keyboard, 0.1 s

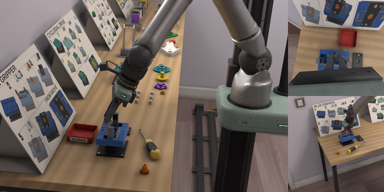R -88 652 1313, -43 90 -3, -7 0 100, 14. Camera 765, 2 40 92, 100 -4 0

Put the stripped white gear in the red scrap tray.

> a17 f4 w10 e1 x14
